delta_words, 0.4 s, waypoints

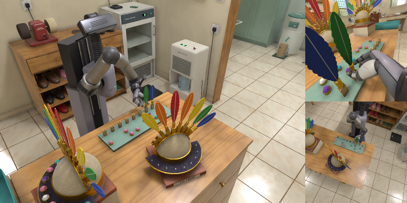R -50 770 1037, 71 52 -47, -55 1 -83, 13, tips 13 21 105, 13 58 105, 5 36 63, -8 34 55. Base. Camera 839, -1 58 81, 100 1 0

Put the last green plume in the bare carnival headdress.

R right 0 tipaway 0 close 11t500508500i501492500m500500500r500500500 B500500500
